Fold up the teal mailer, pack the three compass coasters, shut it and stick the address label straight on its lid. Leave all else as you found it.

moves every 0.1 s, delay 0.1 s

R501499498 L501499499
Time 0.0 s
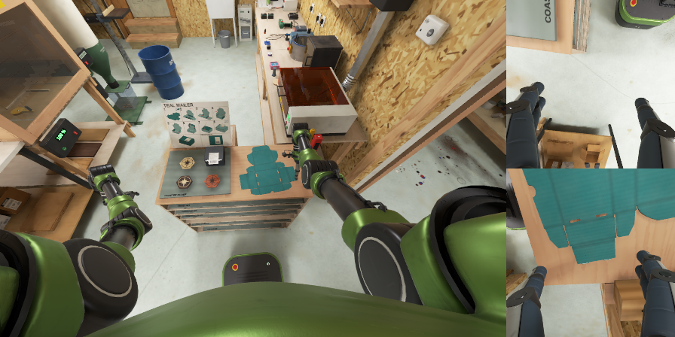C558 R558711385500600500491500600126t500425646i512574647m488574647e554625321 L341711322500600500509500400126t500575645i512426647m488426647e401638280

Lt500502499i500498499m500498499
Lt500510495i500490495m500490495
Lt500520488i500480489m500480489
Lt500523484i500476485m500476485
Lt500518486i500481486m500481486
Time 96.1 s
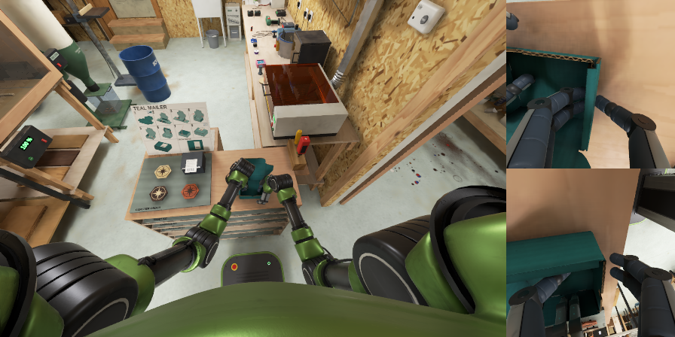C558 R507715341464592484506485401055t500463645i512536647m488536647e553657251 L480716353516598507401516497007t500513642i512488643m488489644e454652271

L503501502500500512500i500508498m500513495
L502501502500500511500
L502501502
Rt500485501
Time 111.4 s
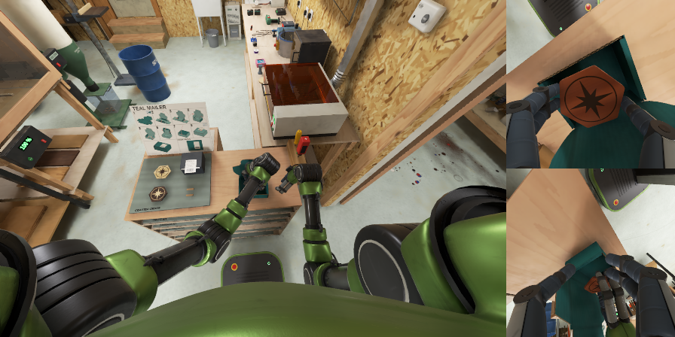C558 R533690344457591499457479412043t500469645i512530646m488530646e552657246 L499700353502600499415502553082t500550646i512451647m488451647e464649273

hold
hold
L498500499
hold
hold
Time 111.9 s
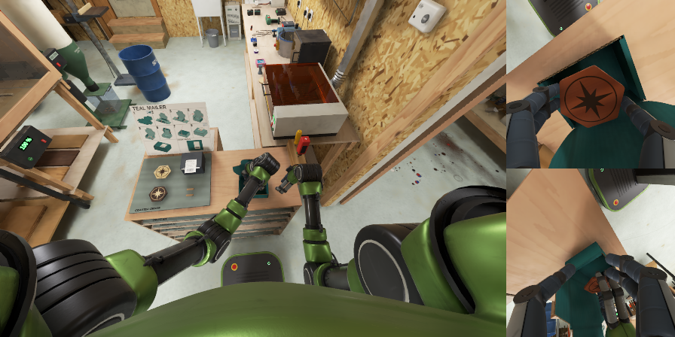C558 R533690344457591499457479412043t500469645i512530646m488530646e552657246 L498700353502600499415502553082t500550646i512451647m488451647e464649273

L499499499
hold
hold
L499510501500501500500
L499520502
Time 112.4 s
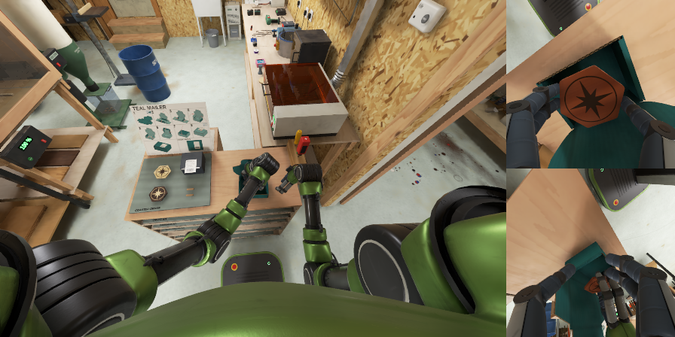C558 R533690344458591499457479412043t500469645i512530646m488530646e552657246 L498700353502600499415502553082t500550646i512451647m488451647e464649273

L499529503500502500500
L500531503500502500500
L500531502
L500530501
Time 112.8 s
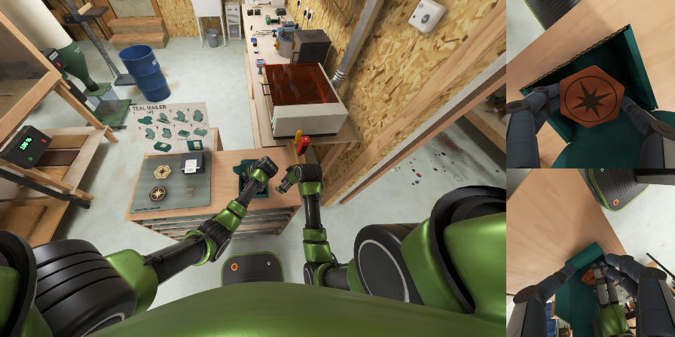C558 R533690344458591499457479412043t500469645i512530646m488530646e552657246 L498709354502600498416502554082t500550646i512451647m488451647e464649274

L499524500
L499517499
hold
hold
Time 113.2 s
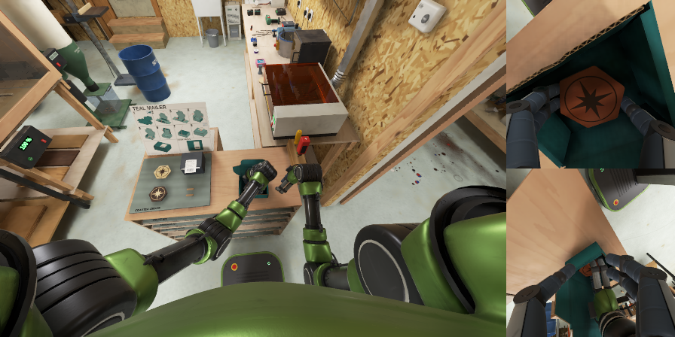C558 R533690344458591499457479412043t500469645i512530646m488530646e552657246 L498717355501600499416502555082t500550646i512451647m488451647e464648275

hold
L499503499
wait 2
Lt500494500i500505500m500505500
Lt500501500i500501500m500501500
Lt500502500i500498500m500499500
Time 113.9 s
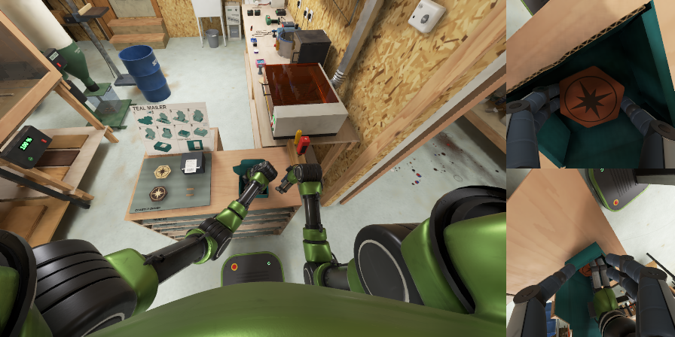C558 R533690345457591499457479412043t500469645i512530646m488530646e552657246 L498717355501600499416501554083t500550645i512450647m488450647e465648275

Lt500503500i500497500m500497500
Lt500504500i500496500m500496500
hold
Lt500505500i500497500
hold
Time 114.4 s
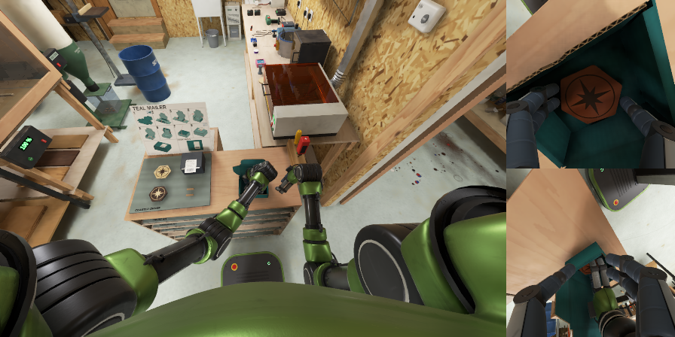C558 R533690345457591499457479412043t500469645i512530646m488530646e552657246 L498717355501600499416501555090t500553645i512446647m488446647e465648275

Lt500505500i500498500
hold
L498499498
L498492498
L498480498i500500501
L499467498t500500501i500501500
L495460497t500499500
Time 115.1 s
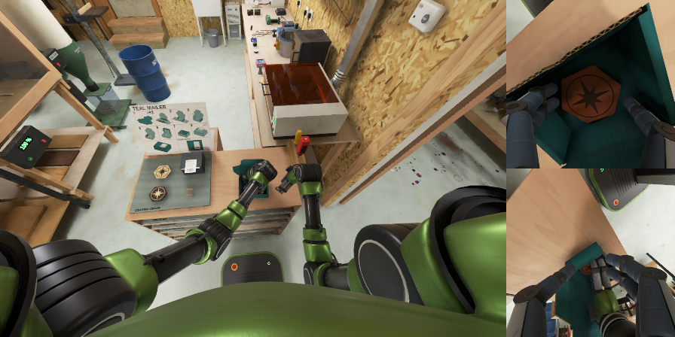C558 R533690344457591499457479412043t500469645i512530646m488530646e552657246 L498715355501600499416502555095t500557645i512444647m488446647e464648274

L487458495t500498500
L472463492t500500499i500498500m500498500
L454473488500499500500t500501500i500498500
L439483484t500502500i500497500m500497500
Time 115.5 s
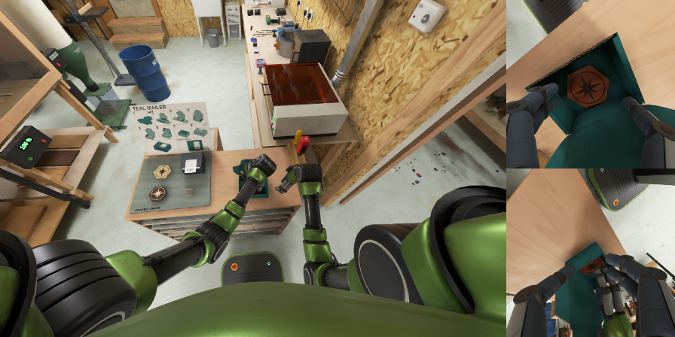C558 R533690344457590499457479412043t500469645i512530646m488530646e552657246 L494702354502600499416502555093t500556645i512446647m488446647e461650272

L430490481
L426493480500498501500t500502500i500498500m500498500
L424495482
L422497487500498501500m500499500
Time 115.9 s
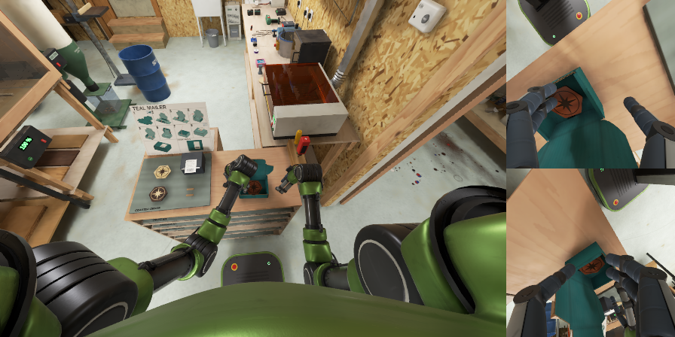C558 R533690344457590499457479412043t500469645i512530646m488530646e552657246 L474697348502600499416503554098t500558645i512443647m488443647e452654262

L421499492500498501500
L424500496
L430501498500498501500
L432501499500498501500
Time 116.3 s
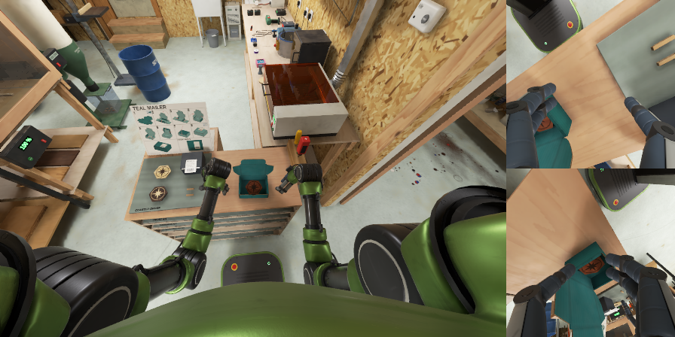C558 R533690345457590499457479412043t500469645i512530646m488530646e552657246 L448696345502600499414502552099t500559645i512442647m488443647e444656254

L429502499500498501500
L424502500500498501500
L421502500500498500500
L420502500500498500500
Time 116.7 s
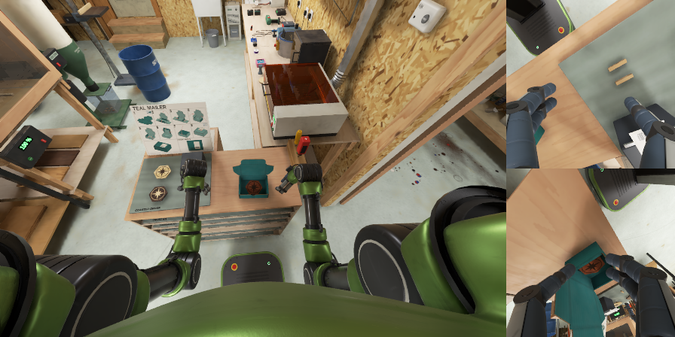C558 R533690344457591499457479412043t500469645i512530646m488530646e552657246 L424697345502600498413503550099t500559645i512442647m488443647e441657252

L420502500501498501500
L420503499501498501500
L420504498501498501500
L421506497
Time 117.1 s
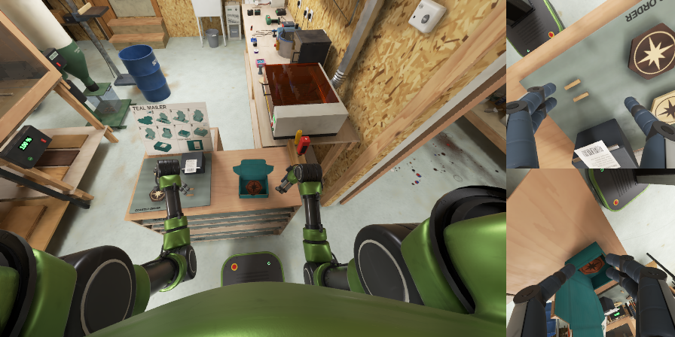C558 R533690344458591499457479412043t500469645i512530646m488530646e552657246 L398698346503600499412503548099t500559645i512442647m488443647e437656256

L421508496500499501500
L435507495
L459505496
hold
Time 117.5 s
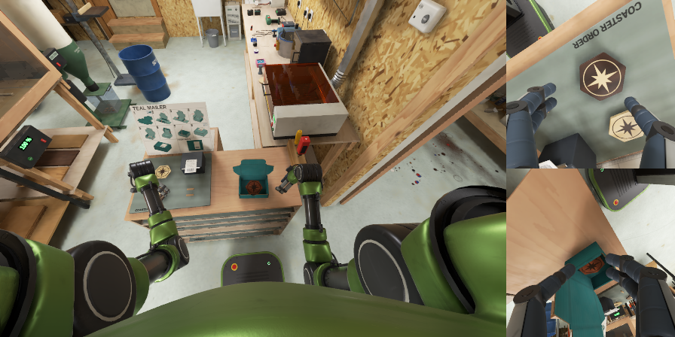C558 R533690344458591499457479412043t500469645i512530646m488530646e552657246 L372701344503600498412503547099t500559645i512442647m488443647e429654263

hold
hold
hold
hold
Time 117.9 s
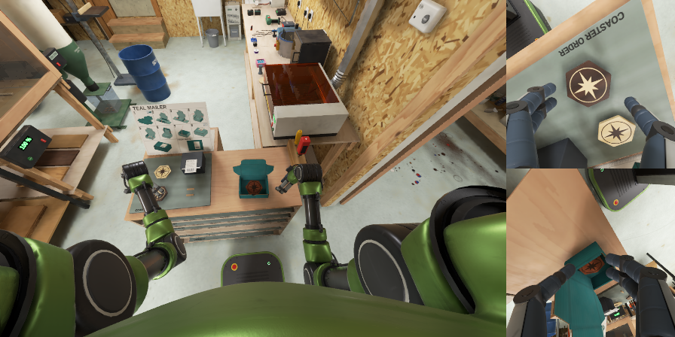C558 R533690344458591499457479412043t500469645i512530646m488530646e552657246 L367701344502600499412503547099t500559645i512442647m488443647e428653264

hold
L501499499
L502499499
hold
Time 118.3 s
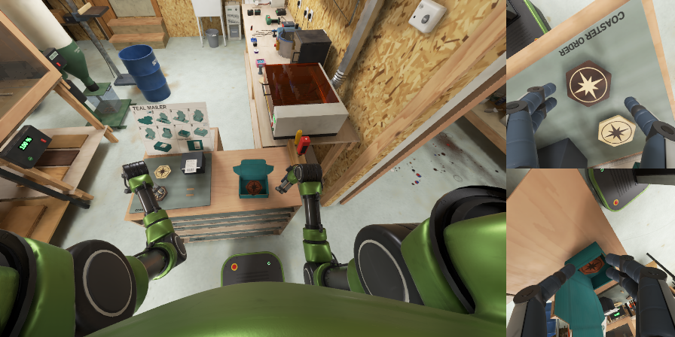C558 R533690344458591499457479412043t500469645i512530646m488530646e552657246 L367701344502600499412502547099t500559645i512442647m488443647e428653264

hold
hold
hold
L502514497501496500500t500497501i500501500m500501500
L503527495501493501500t500493501i500503500m500504500
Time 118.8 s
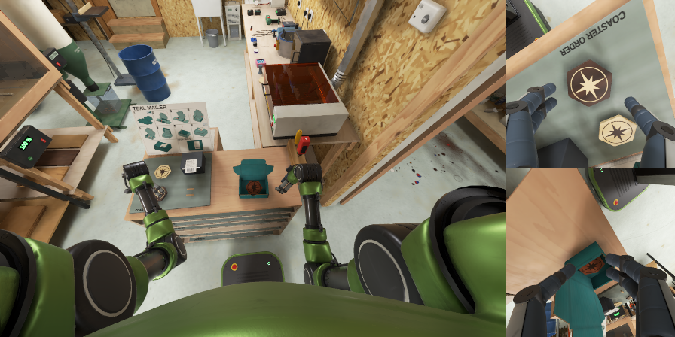C558 R533690344458591499457479412043t500469645i512530646m488530646e552657246 L368701344502600499412502547099t500559645i512442647m488443647e428653264

L503531495t500498500i500500499m500501500
L502525497t500496500i500503500m500504500
L501518499500499500500t500503500i500500499m500499500
L501516499t500502500i500501500m500499500
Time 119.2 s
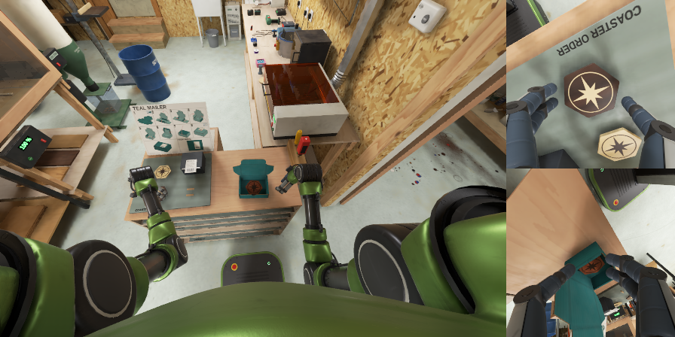C558 R533690344458591499457479412043t500469645i512530646m488530646e552657246 L368710343501600499409501541093t500555646i512444647m488445647e429654262

L501510499i500499500
hold
hold
Lt500497500i500505500m500504500
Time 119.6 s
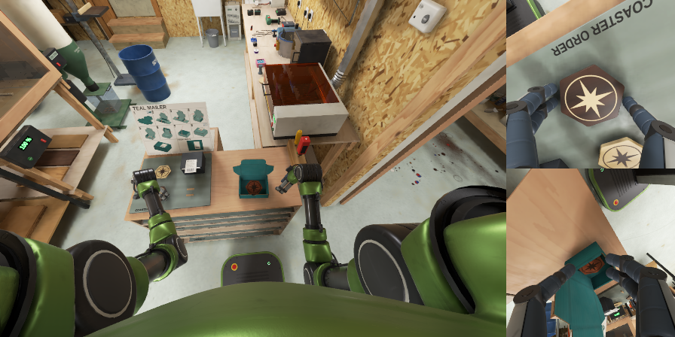C558 R533690344458591499457479412043t500469645i512530646m488530646e552657246 L369714343502600499409502541095t500556646i512444646m488444647e429654262

Lt500489500i500512500m500512500
Li500512500
Lt500489500i500512500m500512500
Lt500498500i500502500m500501500
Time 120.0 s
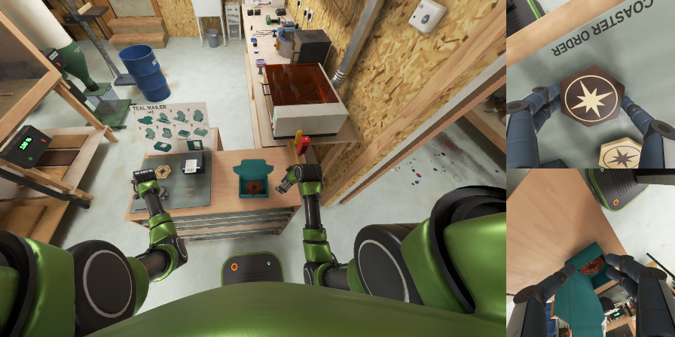C558 R533690344458591499457479412043t500469645i512530646m488530646e552657246 L369714343502600499409502541082t500551646i512451646m488452647e429654262

Lt500494500i500505500m500504500
Lt500489500i500508500m500507500
Lt500488500m500508500
Lt500487500i500510500m500509500
L500496499m500510500
L500493499
L500487499
L502482499
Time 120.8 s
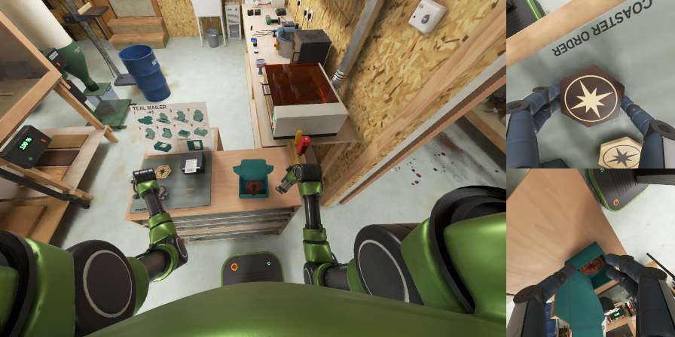C558 R533690344458591499457479412043t500469645i512530646m488530646e552657246 L369713343502600499409502541082t500550646i512451646m488451647e429654262

L509472500
L520466500
L537469500500501500500
L553478499
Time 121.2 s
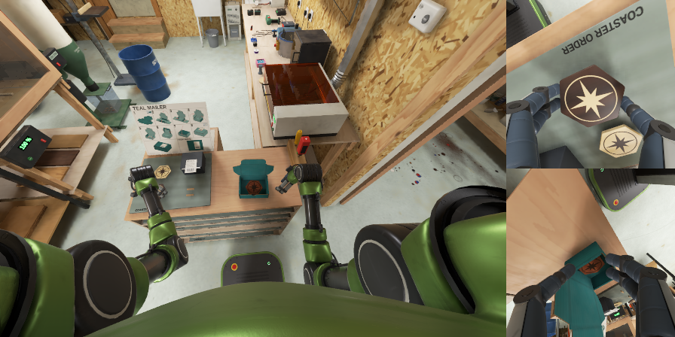C558 R533690344458591499457479412043t500469645i512530646m488530646e552657246 L371706343501600499409502541082t500550646i512451646m488451647e430654262

L565488499500502500500
L570493500500502500500
L568496500
L564497500500502499500
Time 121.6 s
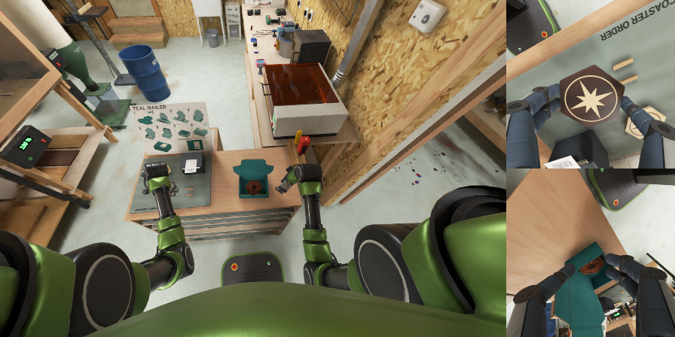C558 R533690344458591499457479412043t500469645i512530646m488530646e552657246 L390700343501600499410501543082t500550646i512451646m488451647e436656256

L564498500500502499500
L567497500500502499500
L572497500500502499500
L574497500500502499500
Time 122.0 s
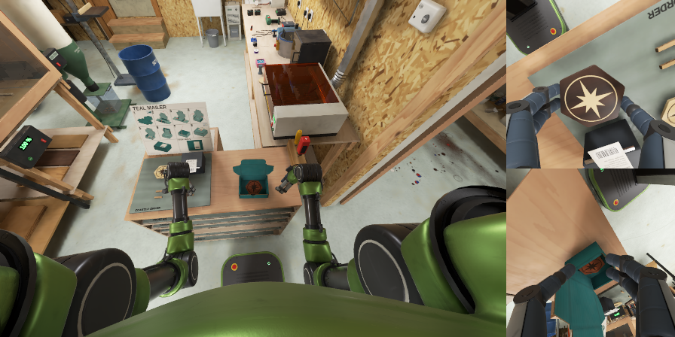C558 R533690344458591499457479412043t500469645i512530646m488530646e552657246 L412699344501600499410501545082t500550646i512451646m488451647e440657252

L575497500500502499500
L575497500500502499500
L574497500500502499500
L573498500500502499500
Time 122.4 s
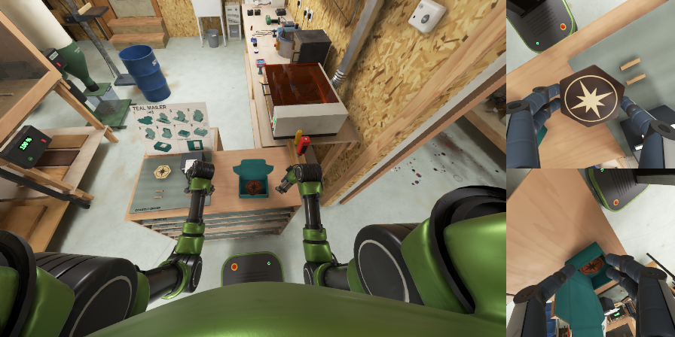C558 R533690344458591499457479412043t500469645i512530646m488530646e552657246 L436698344501600500411501547082t500550646i512451646m488451647e443657251

L568498502499502499500
L563499504499502499500
L562500507500503499500
L564501510500503499500
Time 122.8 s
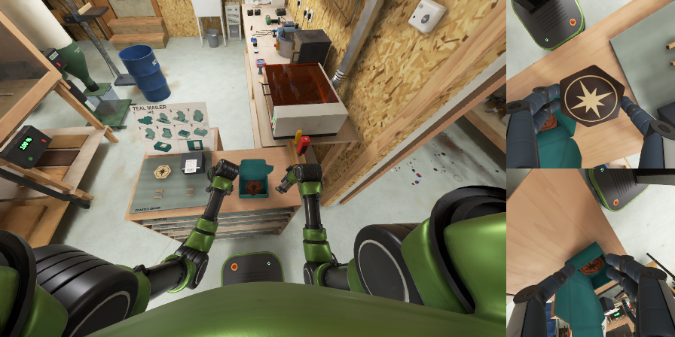C558 R533690344458591499457479412043t500469645i512530646m488530646e552657246 L459698345501600499413501549082t500550646i512451646m488451647e447656256

L567502513500503499500
L569502515
L569502515500502500500
L565501515
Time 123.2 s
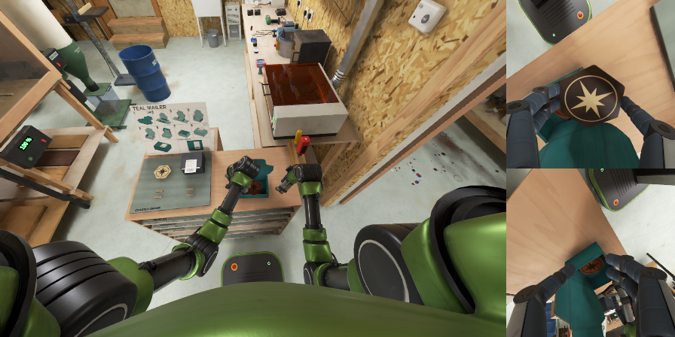C558 R533690344458591499457479412043t500469645i512530646m488530646e552657246 L481699349501600499414501551082t500550646i512451646m488451647e455653265

L546500510
hold
hold
L500499499
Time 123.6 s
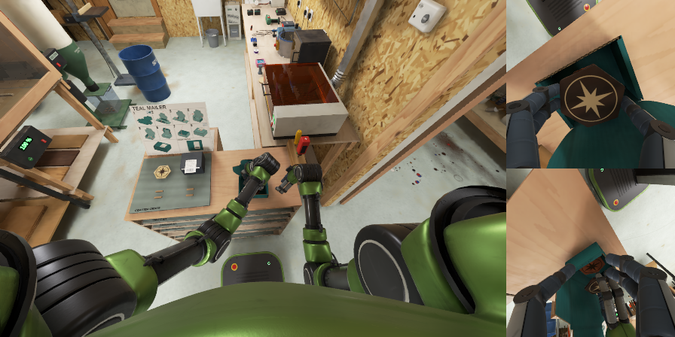C558 R533690344457591499457479412043t500469645i512530646m488530646e551657245 L498699353500600499415501552082t500550646i512451646m488451647e464649273

hold
L499500499500500499500
hold
hold
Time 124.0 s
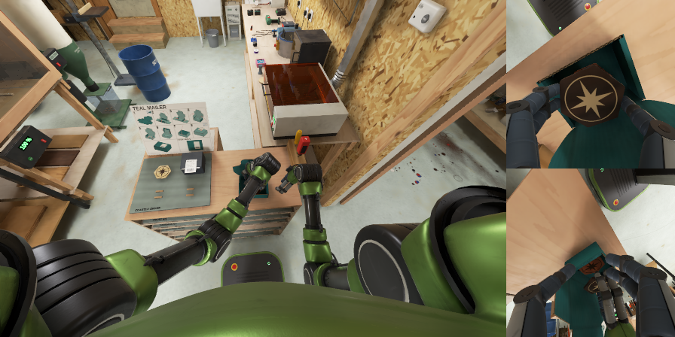C558 R533690344458591499457479412043t500469645i512530646m488530646e552657246 L499699353501600499415501552082t500550646i512451646m488451647e464649273

L499509501
L499519502
L499527503
L499529503500501500500
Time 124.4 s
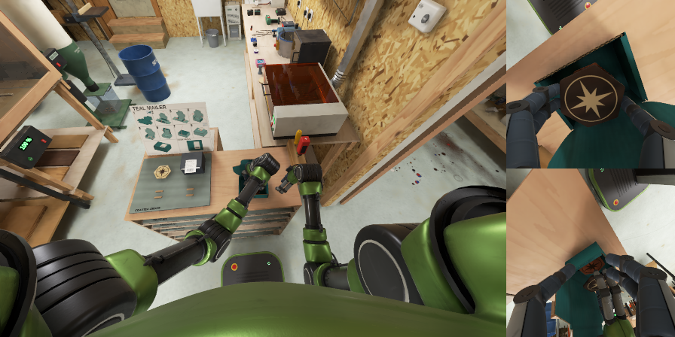C558 R533690344457591499457479412043t500469645i512530646m488530646e552657246 L499702354501600499415502552082t500550646i512451646m488451647e464649274

L500530502
L500530501
L500524499
L499517499
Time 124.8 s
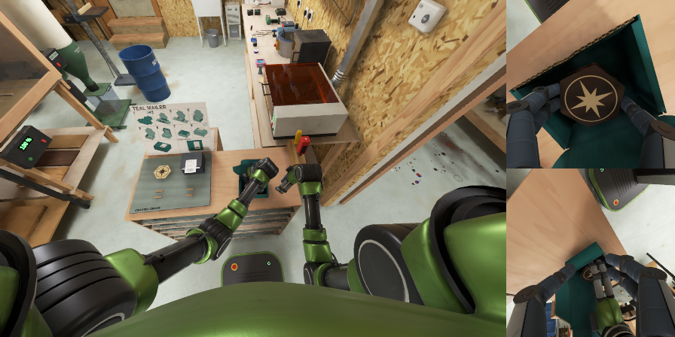C558 R533690344458591499457479412043t500469645i512530646m488530646e552657246 L499712355501600499415502553082t500550646i512451646m488451647e465648275

hold
L499503499
hold
hold
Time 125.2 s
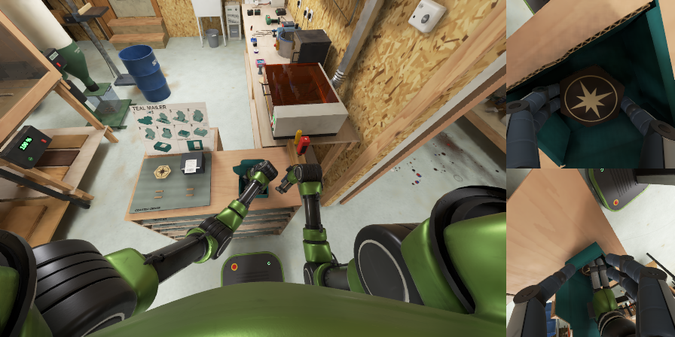C558 R533690344458591499457479412043t500469645i512530646m488530646e552657246 L499717355501600499415502553082t500550646i512451646m488451647e465648275

Lt500494500i500505500m500505500
Lt500499500i500500501m500500501
Lt500502500i500498500m500498500
Lt500503500i500498500m500497500
Lt500504500i500497500m500497500
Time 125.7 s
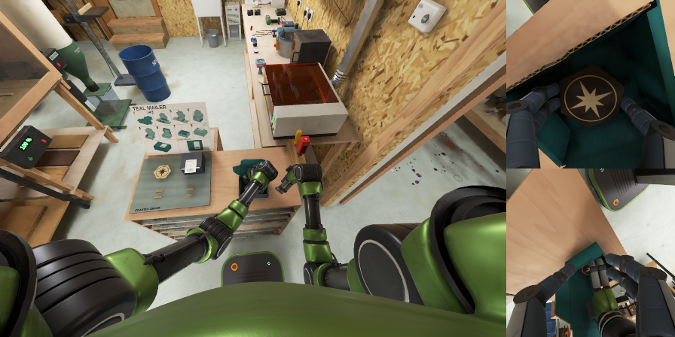C558 R533690344457591499457479412043t500469645i512530646m488530646e552657246 L499717355501600499415501553085t500551645i512449647m488449647e465648275

Lt500504500i500497500m500497500
Lt500504500
Lt500504500
L499496499
L499489499t500503500
L499478499t500501500i500499500
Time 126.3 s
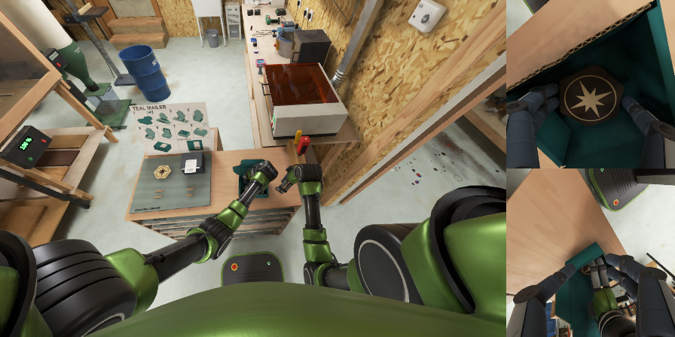C558 R533690344457591499457479412043t500469645i512530646m488530646e552657246 L499717355501600499415501553093t500556646i512446647m488446647e465648275

L499468499t500499500
L495461498
L486458496500499500500
L472462493t500501500i500498500m500498500
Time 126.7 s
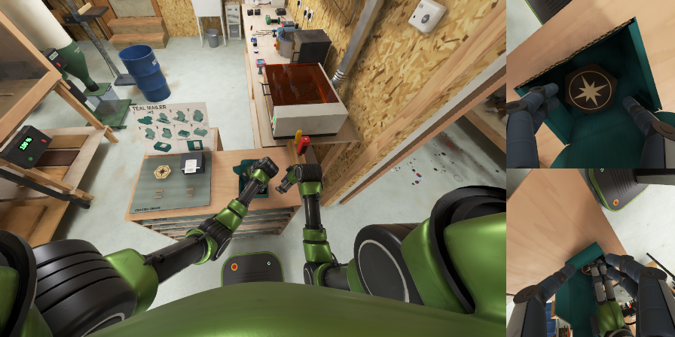C558 R533690344457591499457479412043t500469645i512530646m488530646e552657246 L498708355501600499415502553093t500556646i512446647m488446647e464648274

L454469490500498500500
L443477488500497500500t500502500i500498500m500497500
L439483487
L437486488500497500500t500502500i500498500m500498500
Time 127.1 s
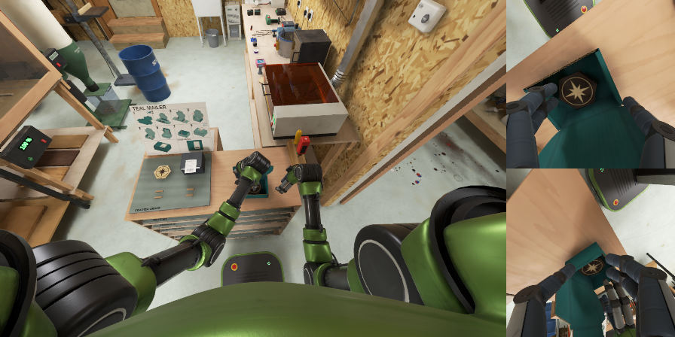C558 R533690344457590499457479412043t500469645i512530646m488530646e552657246 L486697352502600499414502551096t500557646i512444647m488444647e458652269

L433488489500497501500
L428489495500497501500
L425491503500497501500
L423494512500497501500
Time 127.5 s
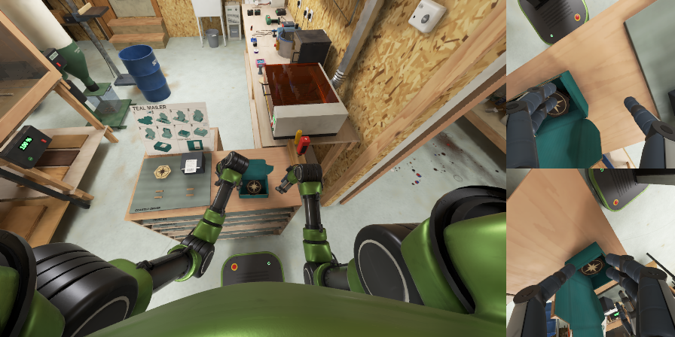C558 R533690344457590499457479412043t500469645i512530646m488530646e552657246 L464692349502600499413502548099t500559646i512442647m488443647e450655262

L422497519500497501500
L425498522500497501500
L431498521500497501500
L434498521500497501500
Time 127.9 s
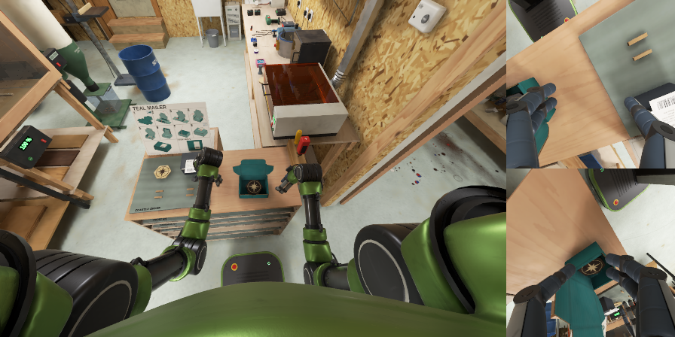C558 R533690344457591499457479412043t500469645i512530646m488530646e552657246 L439691355502600499411502545099t500559646i512442647m488443647e444655264

L431498521501497501500
L427498523501497501500
L424498524501497500500
L422498525501497501500
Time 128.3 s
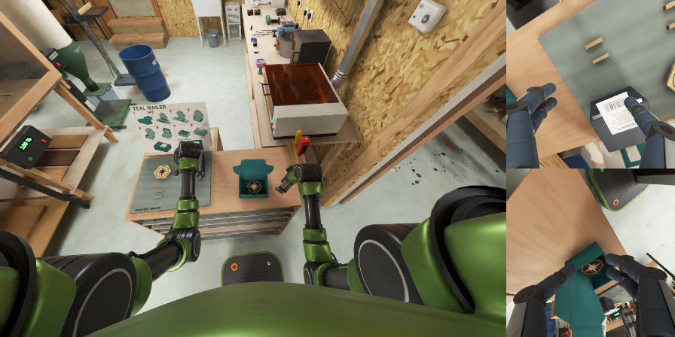C558 R533690344458591499457479412043t500469645i512530646m488530646e552657246 L416691362502600499409502542099t500559646i512442647m488443647e439652271

L422498525501497501500
L425498523500497501500
L432497521500497500500
L437500519
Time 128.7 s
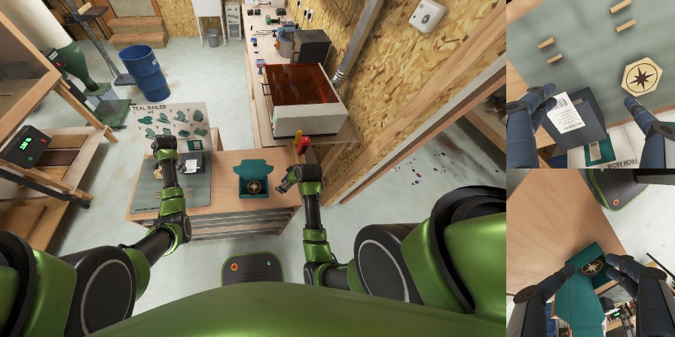C558 R533690344458591499457479412043t500469645i512530646m488530646e552657246 L390690370502600499408502539099t500559646i512442647m488443647e430647282

L440504519501497501500
L448516516
L462530512501498501500
L478534506
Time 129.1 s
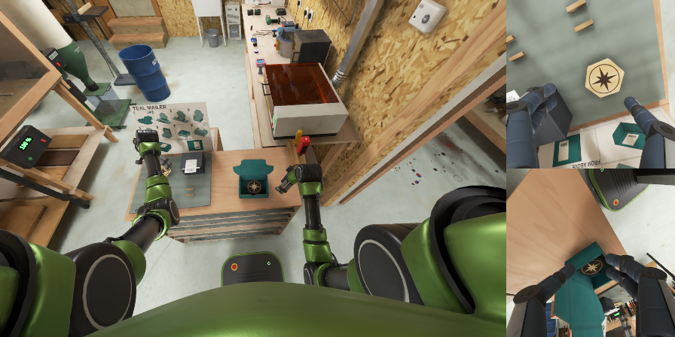C558 R533690344458591499457479412043t500469645i512530646m488530646e552657245 L370692377502600499407502536099t500559646i512442647m488443647e420639292

L491524502
L498510500
hold
hold
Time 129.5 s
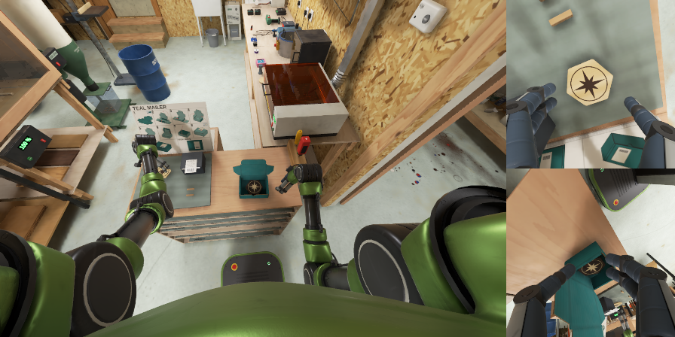C558 R533690344458591499457479412043t500469645i512530646m488530646e552657245 L364701379502600499407502536099t500559646i512442647m488443647e417636295

hold
L503514497500503500500m500499500
L504528496500505500500t500496500i500503500m500502500
L504532495500505500500t500499500i500501500m500501500
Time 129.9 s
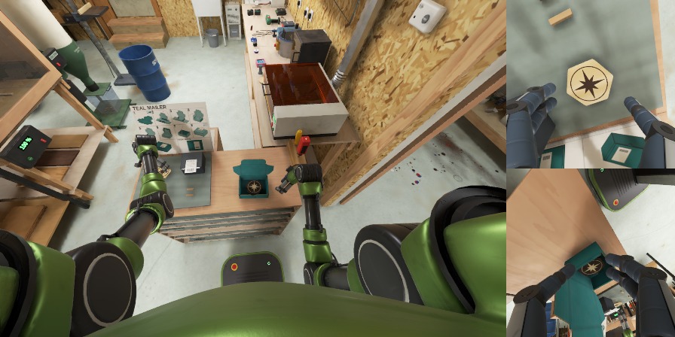C558 R533690344458591499457479412043t500469645i512530646m488530646e552657245 L364702379502600500407502536099t500559646i512442647m488442647e416636295

L502525497t500496500i500503500m500502500
L501518498t500501500i500501500
L501515498
L501510499t500501500
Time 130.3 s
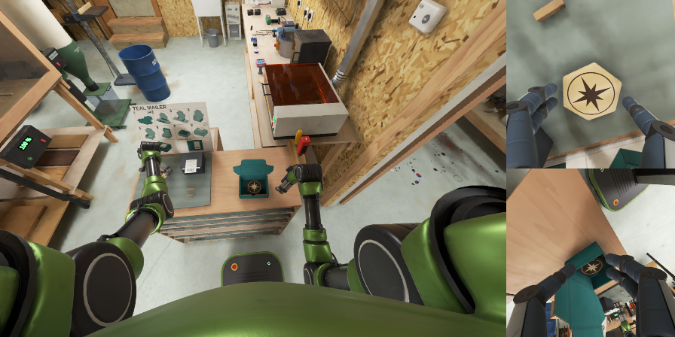C558 R533690344458591499457479412043t500469645i512530646m488530646e552657245 L365711378502600499408502540095t500556646i512445647m488444647e416636295

hold
hold
Lt500496500i500504500m500503500
Lt500489500i500512500m500511500
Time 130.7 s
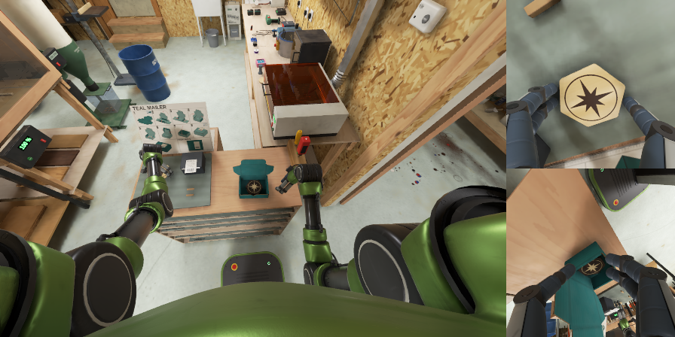C558 R533690344458591499457479412043t500469645i512530646m488530646e552657245 L365714378502600499408502540095t500557646i512445647m488444647e416635295

Lt500489500
Lt500489500i500512500m500511500
Lt500498500i500501500m500500499
Lt500494500i500504500m500503500
